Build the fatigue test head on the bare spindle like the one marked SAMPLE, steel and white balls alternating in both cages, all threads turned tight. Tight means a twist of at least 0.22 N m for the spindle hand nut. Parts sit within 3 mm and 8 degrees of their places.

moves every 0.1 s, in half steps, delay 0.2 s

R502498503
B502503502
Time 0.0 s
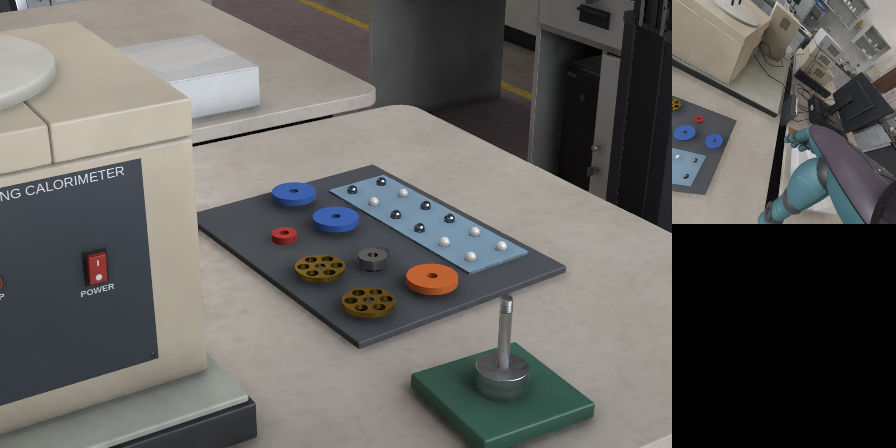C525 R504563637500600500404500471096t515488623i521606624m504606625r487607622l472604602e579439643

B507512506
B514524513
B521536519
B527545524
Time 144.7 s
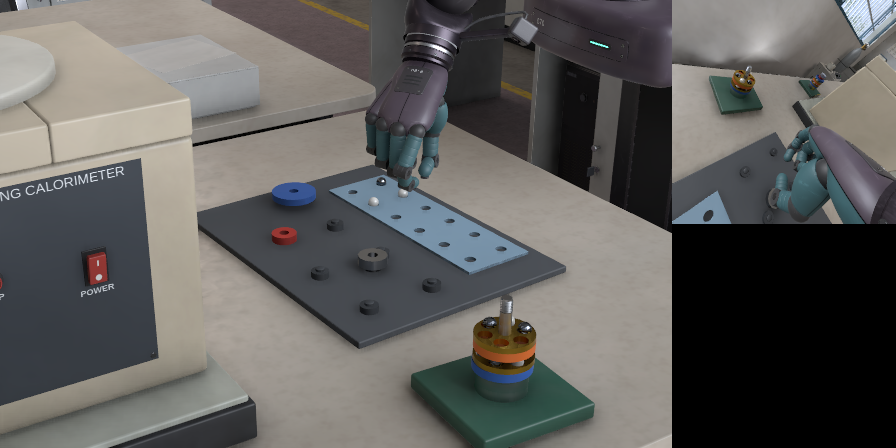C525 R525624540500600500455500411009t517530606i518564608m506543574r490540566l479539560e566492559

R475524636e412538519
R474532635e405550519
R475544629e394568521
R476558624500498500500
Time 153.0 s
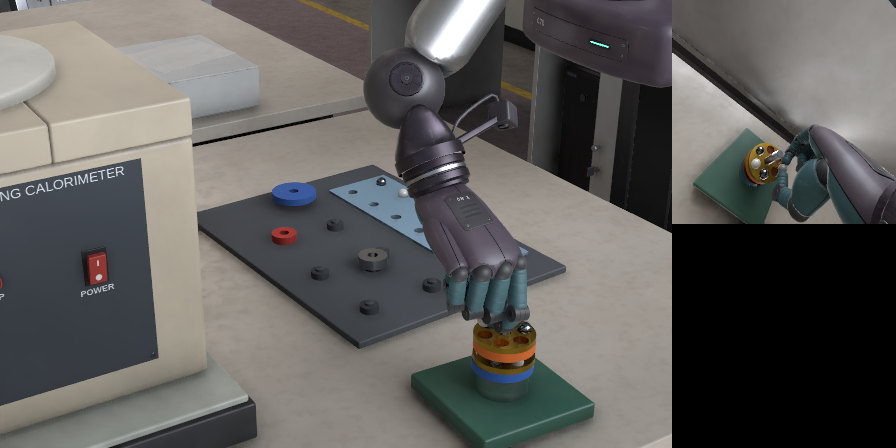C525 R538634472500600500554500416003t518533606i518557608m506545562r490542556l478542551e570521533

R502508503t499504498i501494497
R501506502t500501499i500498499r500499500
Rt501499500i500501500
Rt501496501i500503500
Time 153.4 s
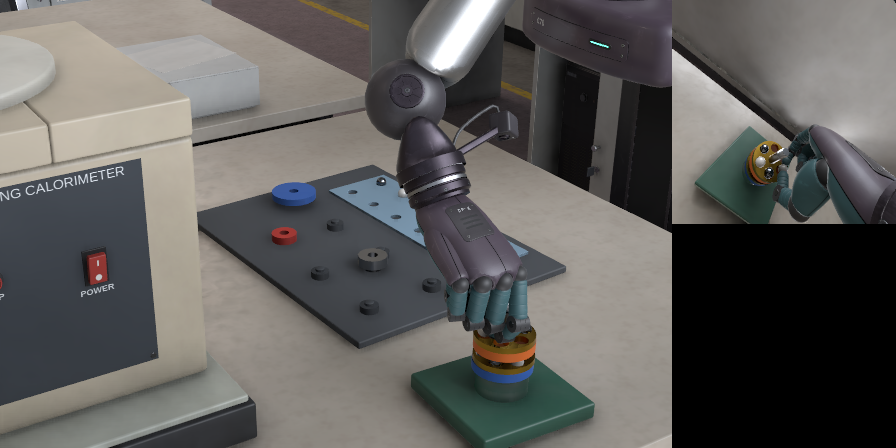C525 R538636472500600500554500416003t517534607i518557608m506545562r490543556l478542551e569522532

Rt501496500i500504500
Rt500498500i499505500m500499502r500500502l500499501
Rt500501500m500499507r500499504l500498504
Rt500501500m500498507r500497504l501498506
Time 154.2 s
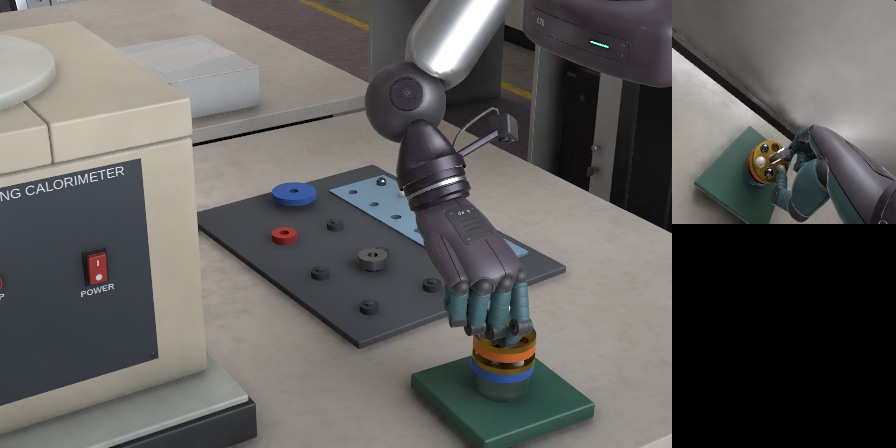C525 R538636472500600500554500416007t518531607i518563608m506543571r490540563l478540556e569523532

Rr500500502
Rr500500502l500500501
Rl500500501
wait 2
R499472503t500499500i500501500l501499501
R496444505
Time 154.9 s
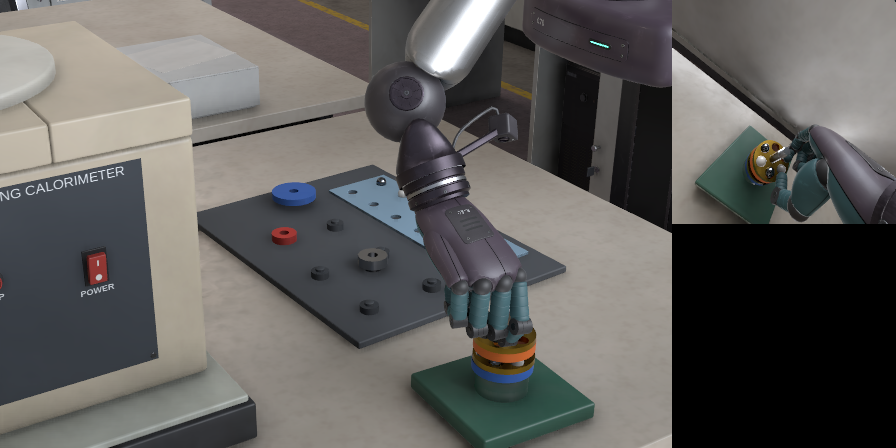C525 R538636472500600500554500416007t518531607i518563608m506543574r490540566l478540559e569522532

R494418523500498500500
R490414547500494500500
R488436584500490500500
R487464611500488500500
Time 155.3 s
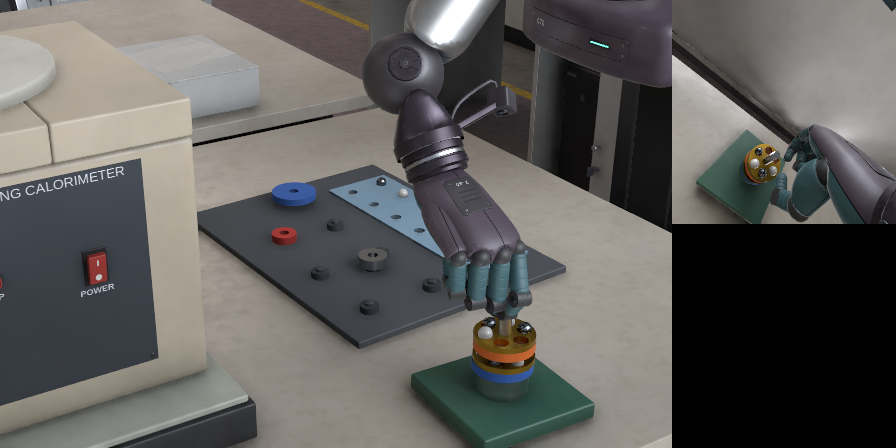C525 R537626475500600500555500417008t518530607i518564608m506543574r490540566l479539559e571515536

R489490632500486500500
R489500639500486500500
R490504641500486500500
R488504642502486499500
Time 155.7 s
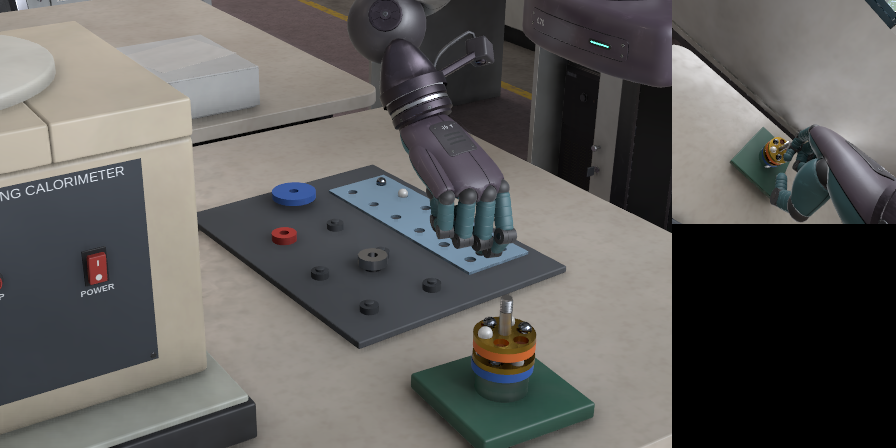C525 R535622497499600500562500421008t518530607i518564608m506543574r490540566l479539559e569506542

R488504642502486499500
R487504640502486499500
R489504639500486500500e470490527
R489504639500486500500
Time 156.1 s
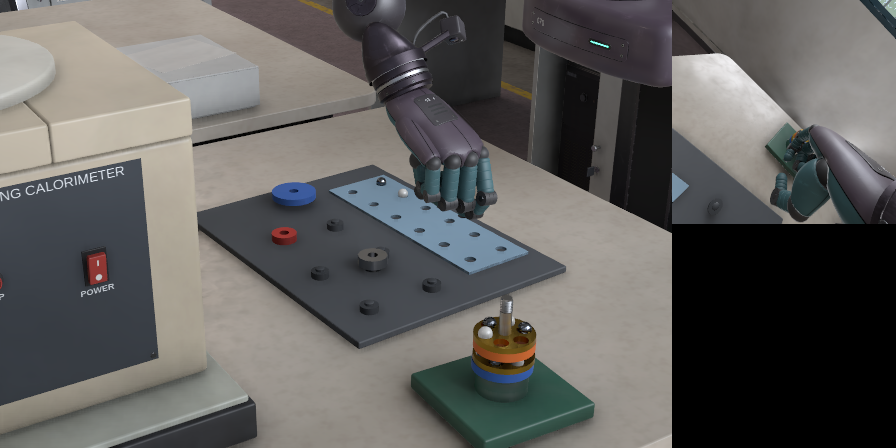C525 R533623518500600500567500426008t518530607i518564608m506543574r490540566l479539559e564502548

R490506641502486499500
R490506641502484499500
R490508641502484499500
R489508639500486500500
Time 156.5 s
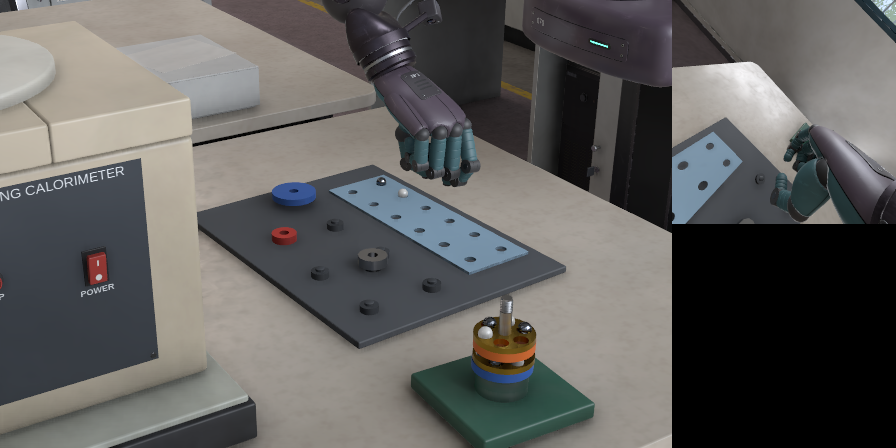C525 R531624541500600500573500432008t518530607i518564608m506543574r490540566l479539559e558501553

R489514639500486500500
R489518639500486500500
R490528638502486499500
R490536634502486499500
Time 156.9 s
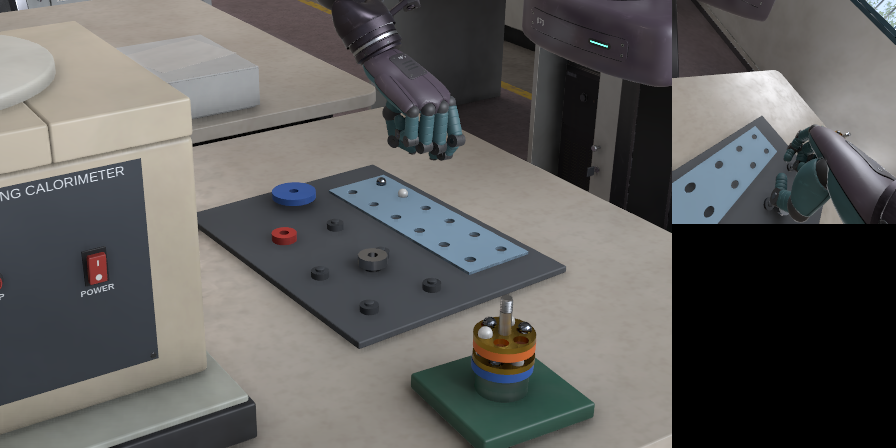C525 R529626563500600499579500438008t518530607i518564608m506543574r490540566l479539559e550502559

R490552626502486499500
R490566619500486500500
R492580596500486500500
R495586573500488500500
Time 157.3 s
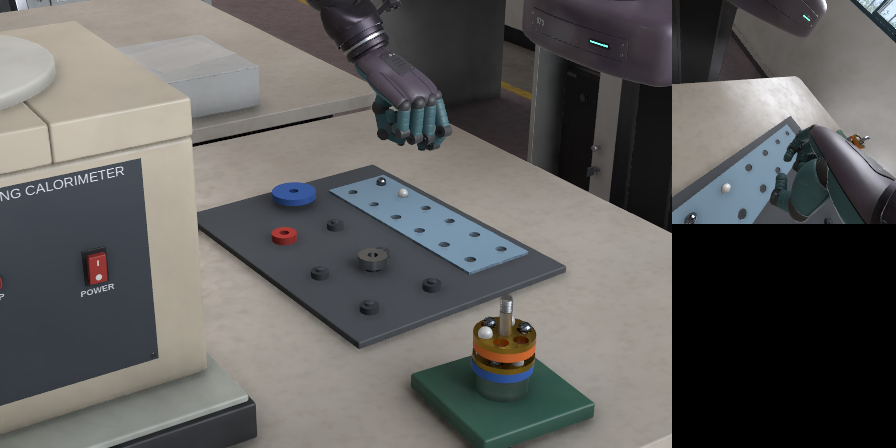C525 R527634585500600500583500445008t518530607i518564608m506543574r490540566l479539559e537510564

R499580542501490502500
R500568522
R501542509
hold
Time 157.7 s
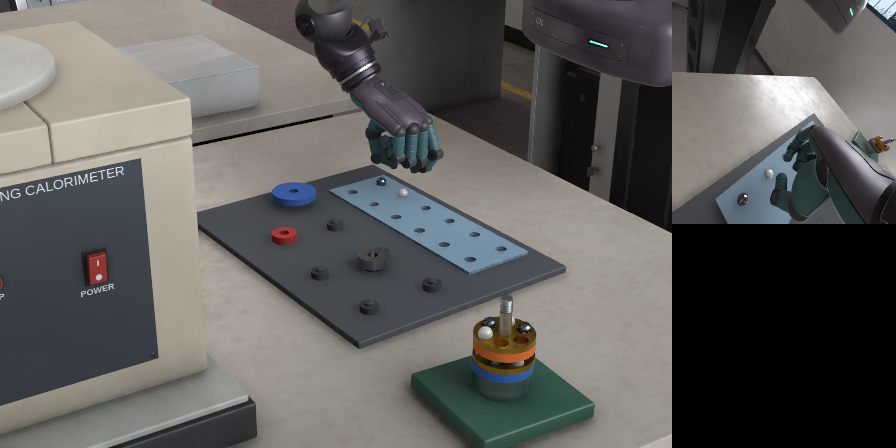C525 R526647594500600500586500450008t518530607i518564608m506543574r490540566l479539559e527522567

R501506502500500500500
hold
hold
hold
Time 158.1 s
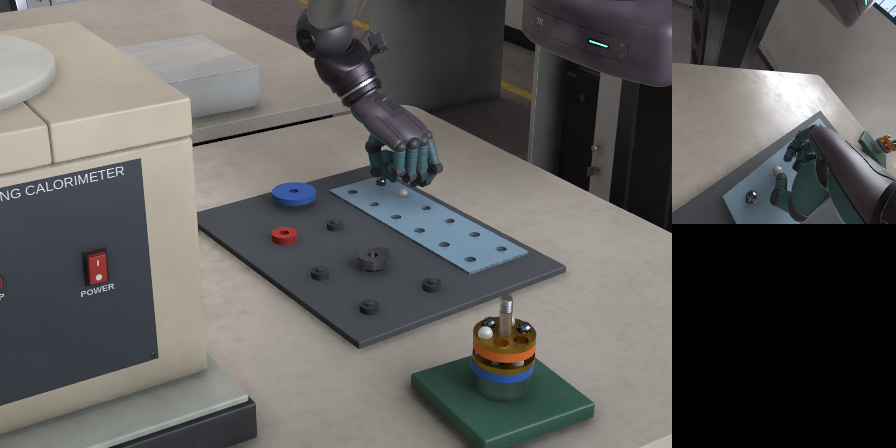C525 R526650594500600500587500450008t518530607i518564608m506543574r490540566l479539559e526524567

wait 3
R500500500
hold
hold
R503508501
R504516499t500505500i501495500
R504522499
R503520501i500495500
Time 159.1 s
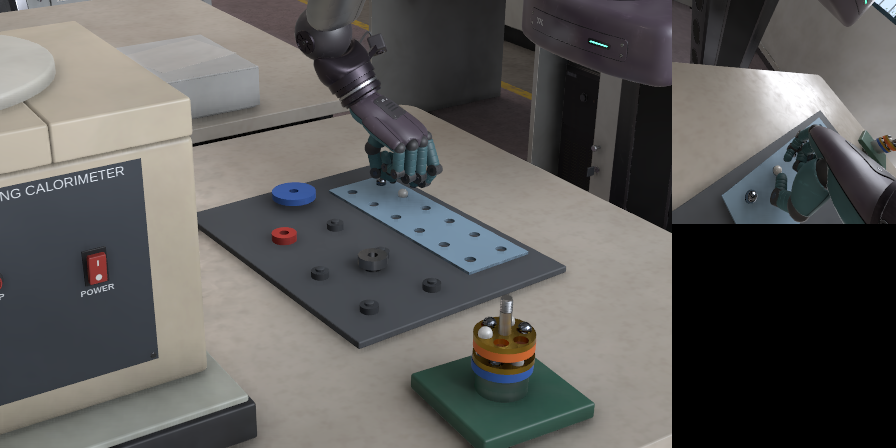C525 R526651594500600500587500450008t518530607i518564608m506543574r490540566l479539559e526525567

R501514502i500495500
Rt499499500i500495500
Rt500498499i500499499
Rt500502498i500498498m500500499r500500499l500500499
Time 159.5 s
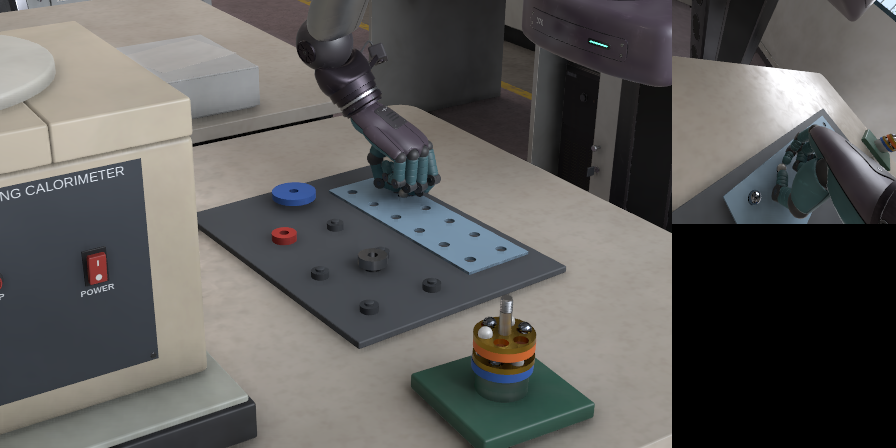C525 R526654594500600500587500450002t518534607i518558608m506543574r490540566l479539559e525527567

Rt501505497i501496497m500500497r500500497l500500497
Rl501500497
R501498502t501506497i501494497m500500497r500500497
R501496502m500500497r500500497l501501498
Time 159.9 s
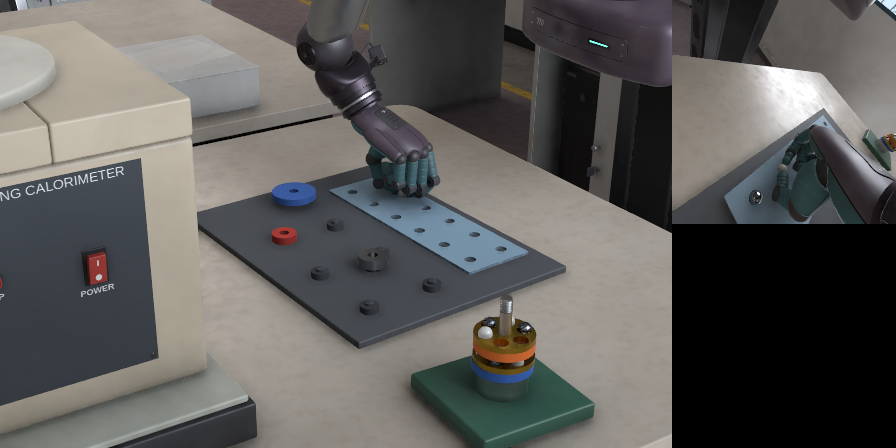C525 R526654594500600500587500450002t518534606i518558608m506543572r490540564l479539558e524528567

R501490502m500500497l500500498
R500484500m500500497r500500497l500500498
R500480500m500500497r500500497l500500498
R503476501
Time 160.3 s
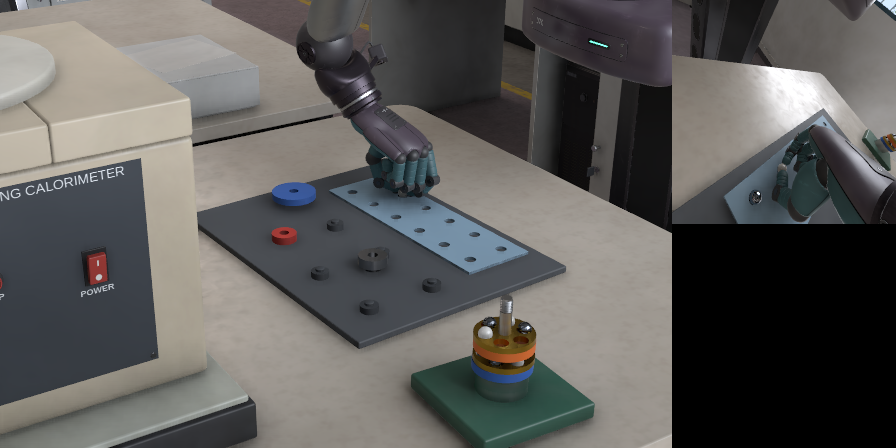C525 R526653594500600500587500450002t518534606i518558608m506543568r491540561l479539555e525527567

R501474502m500500497r499501497l500501498
R501474502
R501480502
Rm500501499r500501499l500501499
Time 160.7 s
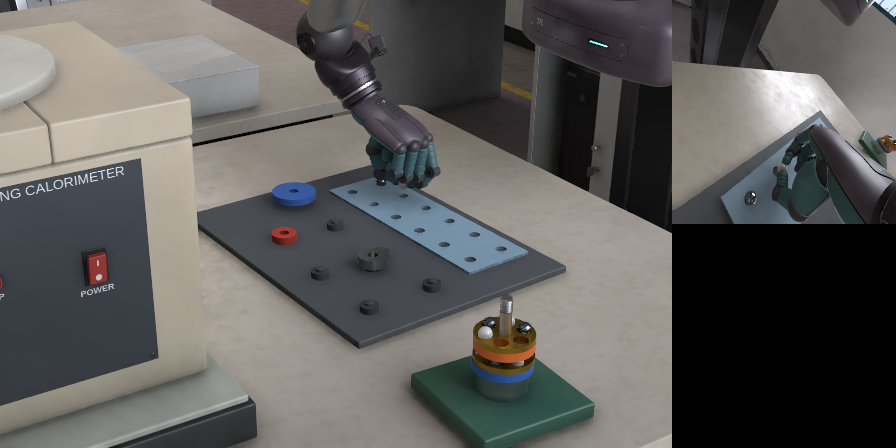C525 R526650594500600500587500450002t518534606i518558608m506543565r490541558l479540552e527523566

hold
hold
Ri501493497m500501499r500502499
hold
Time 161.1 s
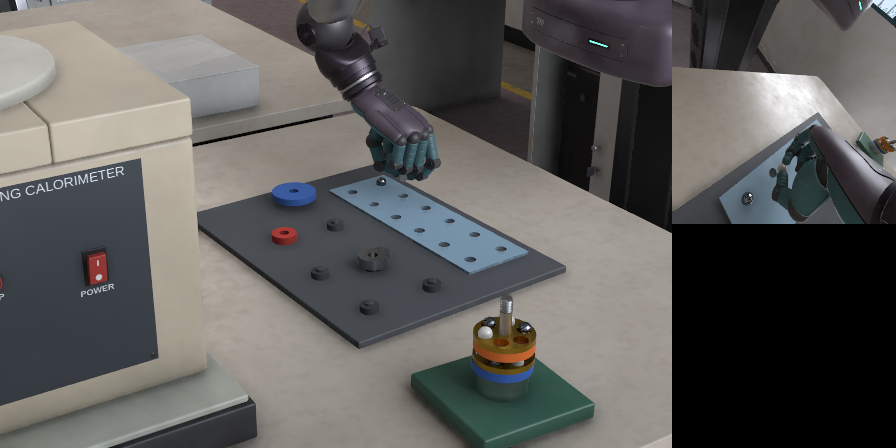C525 R526648594500600500587500450002t518534606i518558608m506544563r490542556l478541551e527522566

R502486499
R503460493500496500500
R505432478500492500500
R508412454500486500500
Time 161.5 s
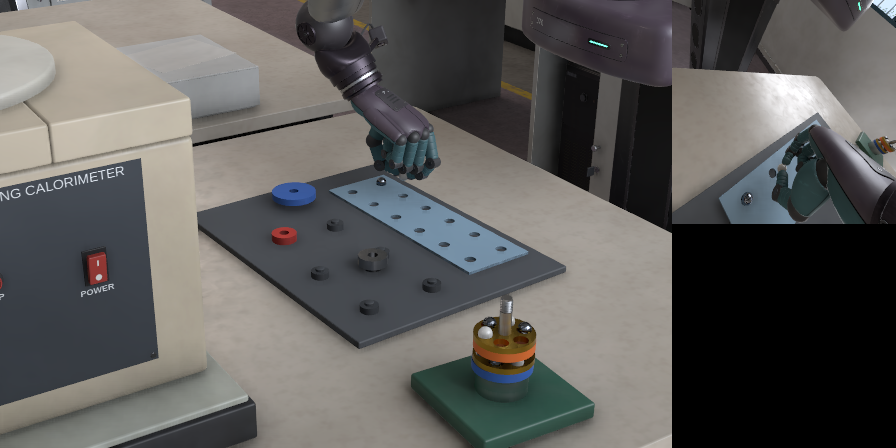C525 R526646594500600500587500450002t518534606i518557608m506545563r490543556l478541551e528521566

R514410426500482500500
R520420403500478500500
R524436386500478500500
R524450376500478500500
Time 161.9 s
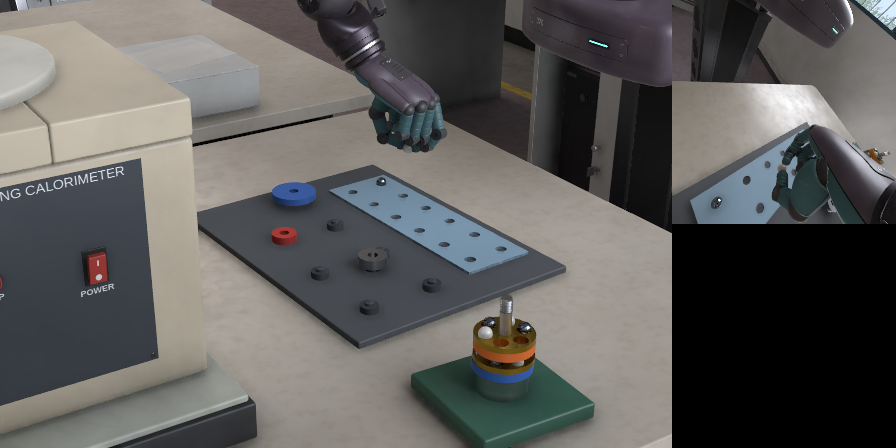C525 R528630581500600500592500460002t518534606i518557608m506545563r490543556l478541551e541508561

R524462372500478500500
R525472366500478500500
R525482366499478498500
R526486365499478498500
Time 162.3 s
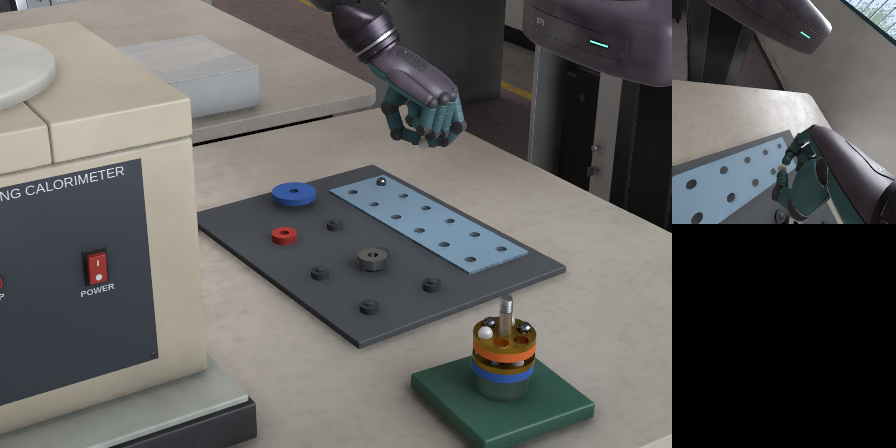C525 R532625562500600501596501471002t518534606i518557608m506545563r490543556l478541551e555502554

R526492368499478498500
R526492365498478501500
R526494365498480501500
R526494365498480501500
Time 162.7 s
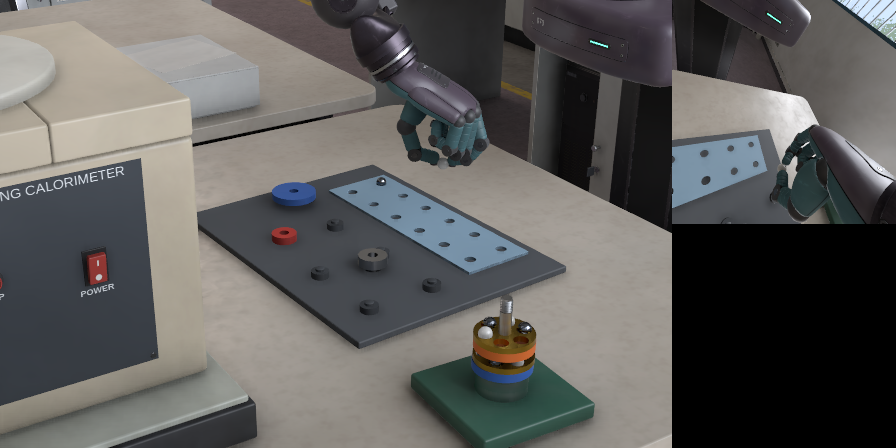C525 R536623540500600501599500483002t518534606i518557608m506545563r490543556l478541551e563504548

R525496366500478500500
R525494366499478498500
R525494366497478499500
R526494368497478499500
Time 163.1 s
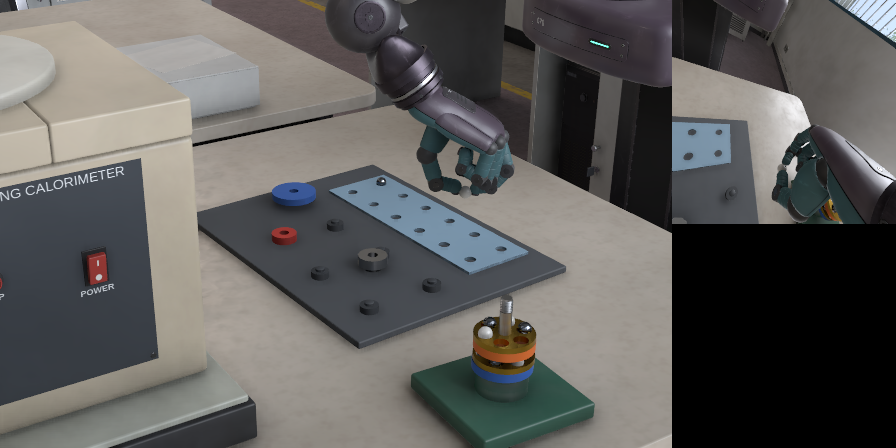C525 R540622517500600501600500495002t518534606i518557608m506545563r490543556l478541551e568509541

R528494367498478501500
R528494367498478501500t500505498i502493496
R526496365498478501500
R525498366498480501500
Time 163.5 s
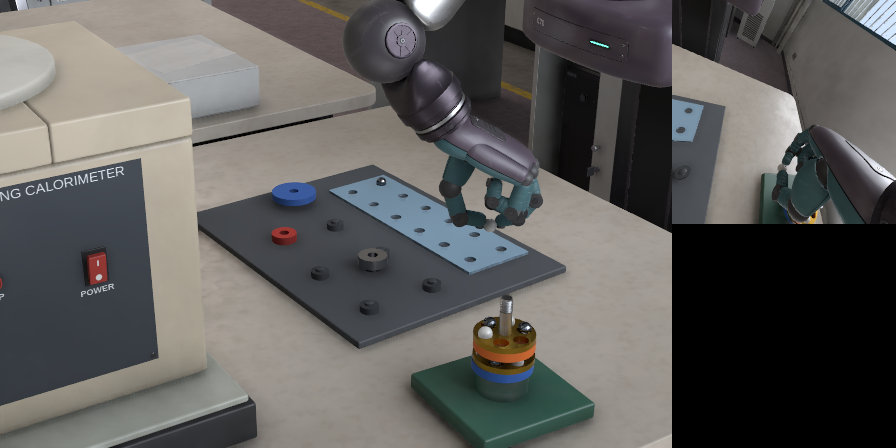C525 R544621494500600501600500508002t518534606i518557608m506545563r490543556l478541551e570518534

R521512379500482500500
R517532402499484498500
R509550437
R502558470497494499500
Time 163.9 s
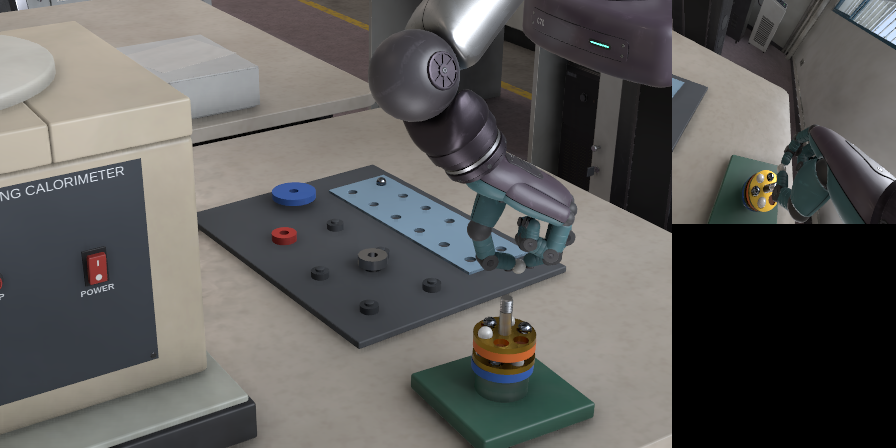C525 R548623473500600501598500519003t518533607i520557608m506545563r490543556l478541551e568535528

R499546491
R498528501
hold
hold
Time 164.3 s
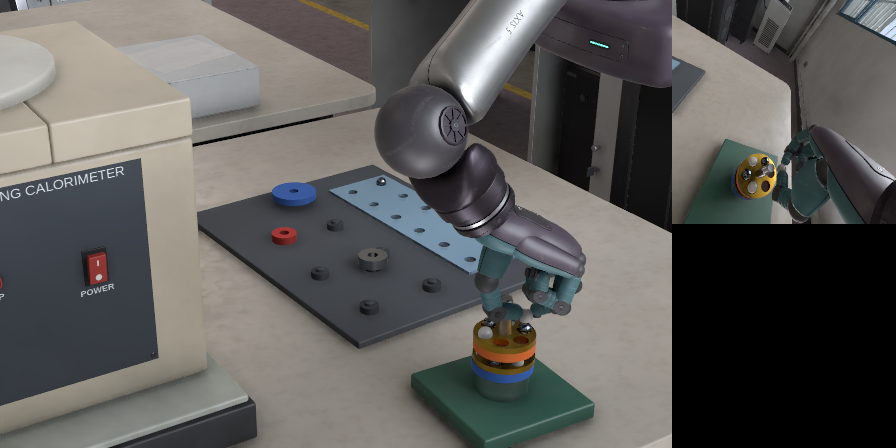C525 R548631469500600500598499522003t518533607i520557608m506545563r490543556l478541551e566545526

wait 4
R501496504
hold
hold
hold
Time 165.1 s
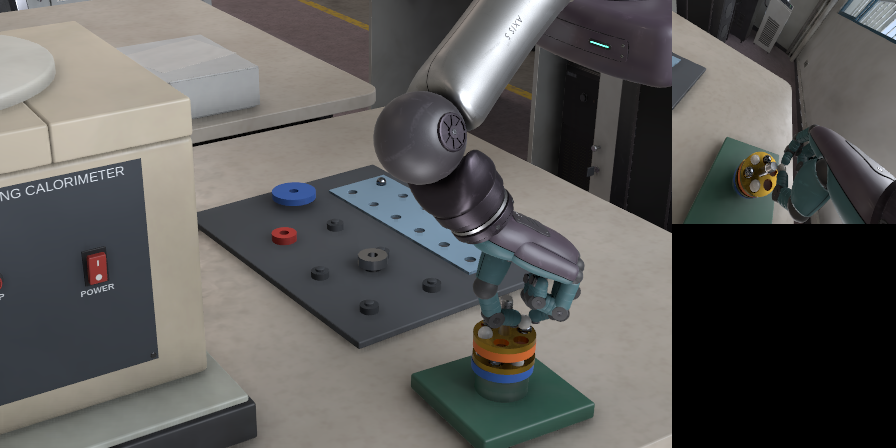C525 R548632469500600500598500522003t518533607i520557608m506545563r490543556l478541551e566545526

R501508504
R499516506
R499522506
R499518506
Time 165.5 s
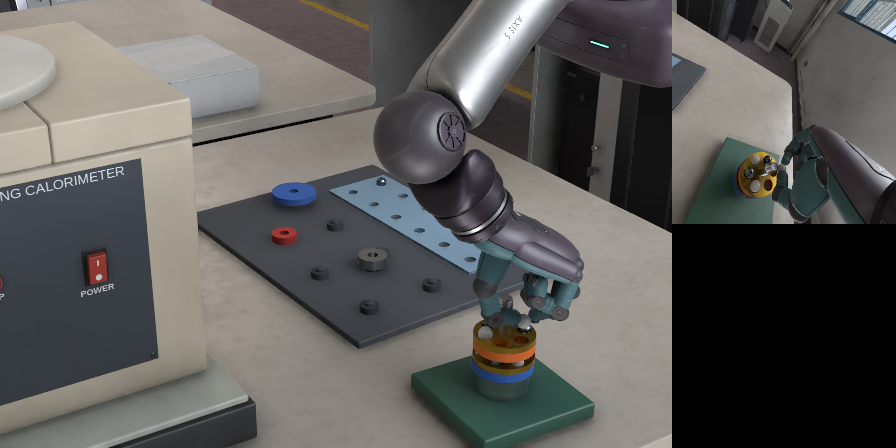C525 R548633469500600500598500522003t518533607i520557608m506545563r490543556l478541551e566545526

R501514504
R501510502t501504498i500495497
R501506502t500502499i500498499
Rt500499500i500501500
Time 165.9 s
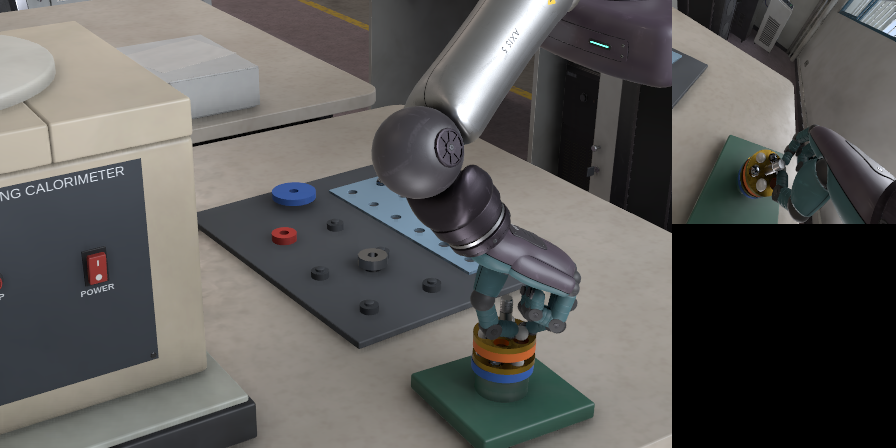C525 R547636470500600500598500522003t518533607i519557608m506545563r490543556l478541551e566547526

Rt500496500i501503500
Rt500495501i500504500
Rt500499500i499505500m500499504r500498504l500500502
Rm500499506r500499503l500499503
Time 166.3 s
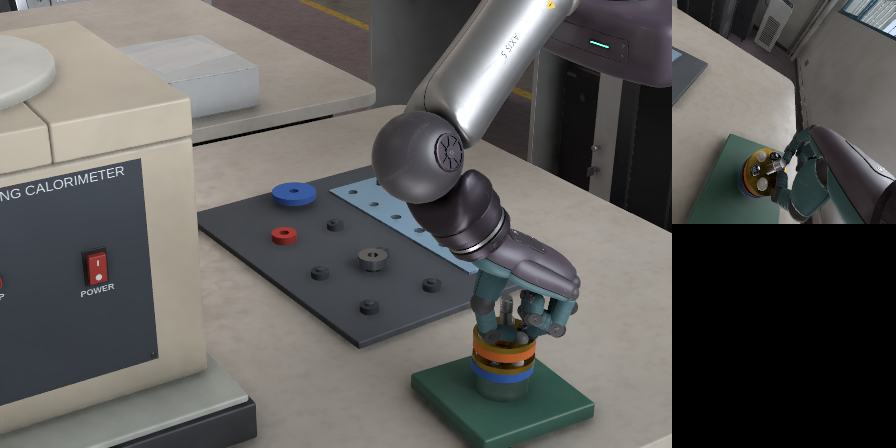C525 R547636470500600500598500522007t518530607i520560608m506545563r490543556l478541551e566548526

Rr500498507l501498506
Ri499500500m500500506r500500504
R501484502t500499500i499501500m500500506r500500504l500500503
R503456501r500500502l500500502
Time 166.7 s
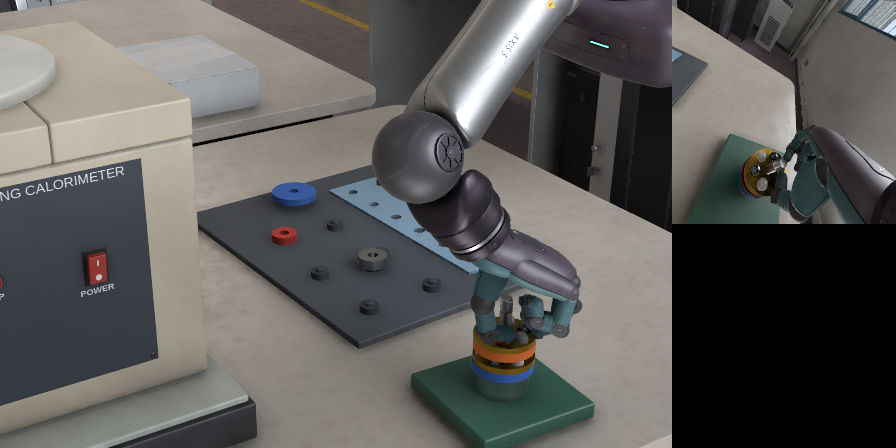C525 R547636470500600500598500522007t518531607i518563608m506544570r490541562l479539557e566548526

R503430512500502500500r500500502l500500502
R499414534500506500500m500500501
R490424569500512500500r500499501
R482450603500516500500r500499501e513384534
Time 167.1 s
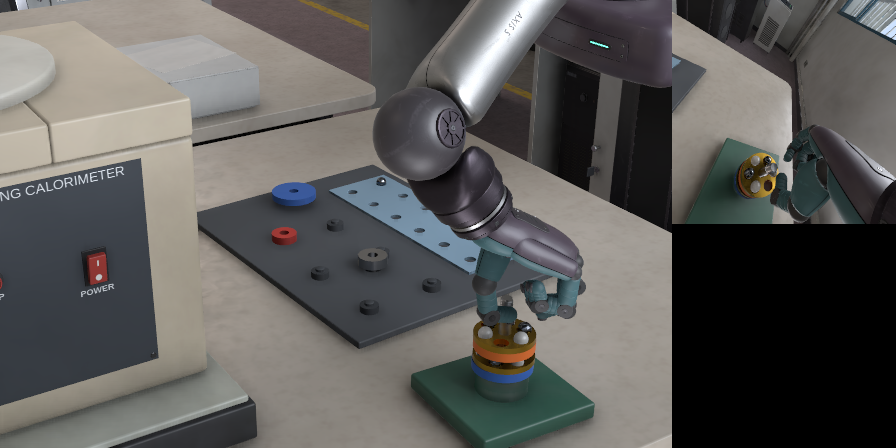C525 R548628471500600500598500521009t518530607i518564608m506544574r490541564l478539559e567540527

R475478626500520500500
R474496639500522500500
R472502643501522502500r500500501
R472504643501522502500
